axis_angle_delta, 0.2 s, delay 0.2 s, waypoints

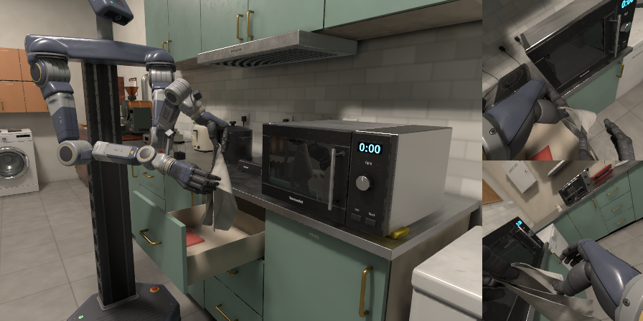R 596 159 1026, 36 88 -33, 93 -38 1, 44, tips 15 18 124, 21 76 126, 4 76 125, -13 77 122, -28 78 109. L 559 211 1108, 24 1 -97, -17 -98 -5, 0, tips 13 -39 125, 19 -51 126, 4 -51 126, -13 -47 121, -27 -49 109. Camera 1411 -347 1271, -78 59 -19, 60 80 0

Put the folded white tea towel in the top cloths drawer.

right position: 1.0 -0.9 -0.1; rotation: -0.64 0.19 -0.74 0.1; thumb: 0.0 0.1 0.0; index: 0.0 0.0 0.0; ring: 0.0 0.0 0.0; little: 0.0 0.0 0.0
left position: 0.0 -0.1 0.0; rotation: -0.20 -0.93 0.32 0.7; gripper: 0.0; thumb: 0.4 -2.5 -1.0; index: 0.0 1.4 -0.5; middle: 0.0 0.7 -0.4; ring: 0.0 -0.1 0.1; little: 0.0 0.0 0.0
